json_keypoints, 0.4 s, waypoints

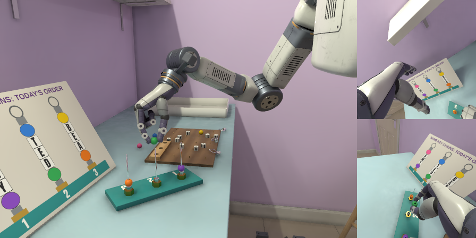R 478 -52 145, -17 30 -94, 87 50 1, 4, tips 16 34 124, 15 61 125, 7 45 63, -10 43 56, -22 42 51. L 625 -19 495, 0 0 -100, -100 0 0, 96, tips 15 12 123, 21 -106 124, 4 -106 125, -13 -107 122, -28 -104 102. Camera 281 565 364, 21 -94 -26, -98 -21 -2
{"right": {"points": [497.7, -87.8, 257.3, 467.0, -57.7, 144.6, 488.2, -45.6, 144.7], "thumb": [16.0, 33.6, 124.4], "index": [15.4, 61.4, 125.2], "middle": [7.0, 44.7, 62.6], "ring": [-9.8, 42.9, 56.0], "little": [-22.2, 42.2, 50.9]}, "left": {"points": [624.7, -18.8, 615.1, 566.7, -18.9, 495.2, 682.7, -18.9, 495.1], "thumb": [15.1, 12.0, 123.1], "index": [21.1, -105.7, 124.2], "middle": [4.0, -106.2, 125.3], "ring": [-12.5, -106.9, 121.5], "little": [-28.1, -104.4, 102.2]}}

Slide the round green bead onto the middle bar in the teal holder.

{"right": {"points": [499.9, -92.8, 224.5, 467.7, -57.2, 114.1, 485.0, -47.2, 114.1], "thumb": [17.3, 45.0, 121.2], "index": [16.9, 49.8, 121.4], "middle": [6.9, 44.7, 63.4], "ring": [-9.9, 43.1, 55.9], "little": [-21.9, 42.2, 50.9]}, "left": {"points": [624.7, -18.9, 615.0, 566.7, -18.9, 495.0, 682.7, -18.9, 494.9]}}
